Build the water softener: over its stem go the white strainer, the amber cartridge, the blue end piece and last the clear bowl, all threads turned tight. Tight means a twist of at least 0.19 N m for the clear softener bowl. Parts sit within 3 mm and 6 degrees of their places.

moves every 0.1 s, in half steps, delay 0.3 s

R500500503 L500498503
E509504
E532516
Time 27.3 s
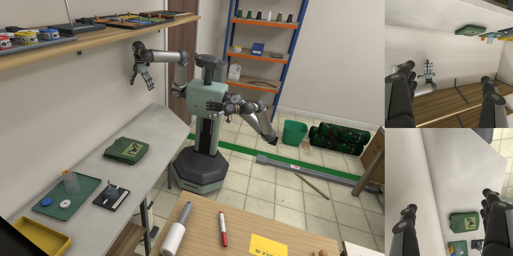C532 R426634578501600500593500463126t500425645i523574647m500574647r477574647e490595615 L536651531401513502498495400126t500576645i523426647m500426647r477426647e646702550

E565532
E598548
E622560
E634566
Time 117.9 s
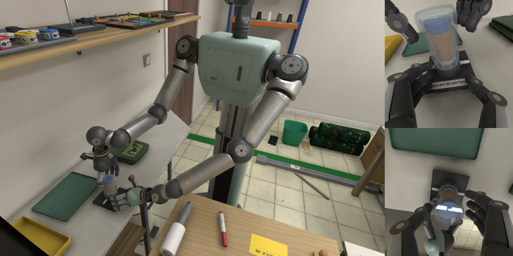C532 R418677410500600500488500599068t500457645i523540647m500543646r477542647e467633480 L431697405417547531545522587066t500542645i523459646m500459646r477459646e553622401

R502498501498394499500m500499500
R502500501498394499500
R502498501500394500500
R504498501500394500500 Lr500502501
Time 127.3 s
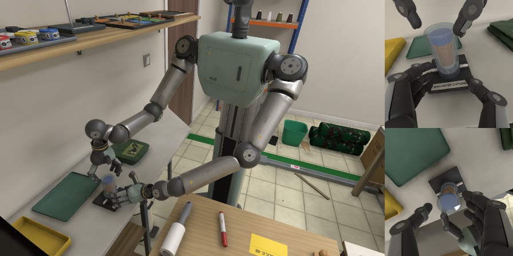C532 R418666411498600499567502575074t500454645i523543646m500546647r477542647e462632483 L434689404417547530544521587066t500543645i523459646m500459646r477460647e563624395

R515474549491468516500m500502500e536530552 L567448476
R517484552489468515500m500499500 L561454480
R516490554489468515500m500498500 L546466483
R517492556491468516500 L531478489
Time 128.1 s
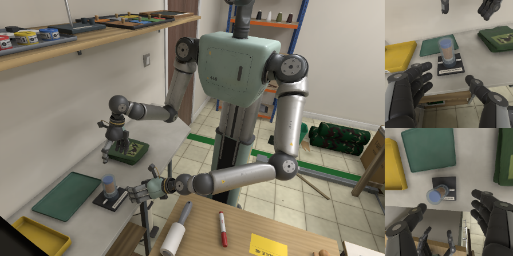C532 R424655430480596479525525593090t500445645i523553646m500553647r477553647e482644505 L455673397417547530544521587066t500543645i523459646m500459646r477459647e588624384

R508496521
hold
R500500500500500500500
hold
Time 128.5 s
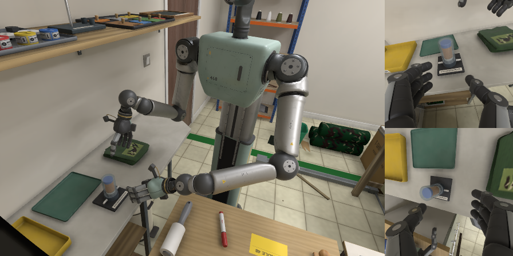C532 R426654438478594474513530595090t500445645i523553646m500553647r477553647e490646511 L455673397417547531544521587066t500543645i523459646m500459646r477459647e588624384

hold
hold
hold
hold
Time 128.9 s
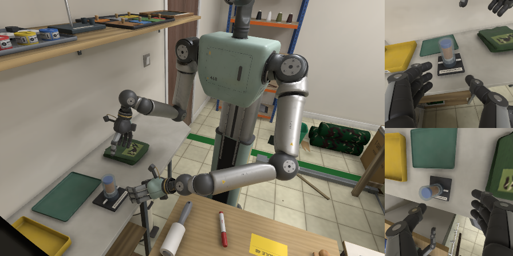C532 R426654438478594474513529595090t500445645i523553646m500553647r477553647e490646511 L454673397417547531544521587066t500543645i523459646m500459646r477459647e588624384

hold
hold
hold
hold
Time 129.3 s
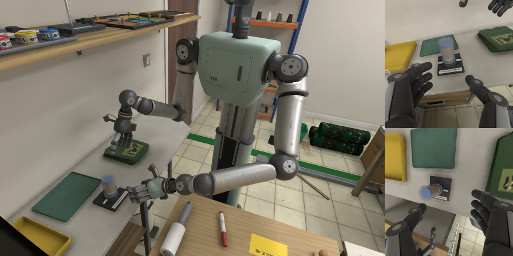C532 R426654438478594474513529595090t500445645i523553646m500553647r477553647e490646511 L455673397417547531544521587066t500543645i523459646m500459646r477459647e588624384

hold
hold
hold
hold
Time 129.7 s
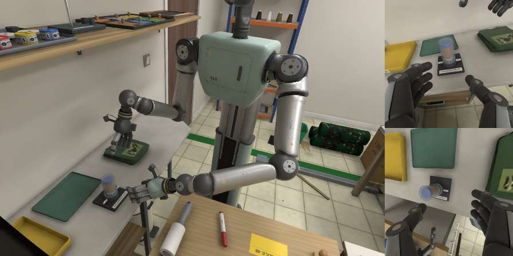C532 R426654438478594474513529595090t500445645i523553646m500553647r477553647e490646511 L455673397417547531544521587066t500543645i523459646m500459646r477459647e588624384

done
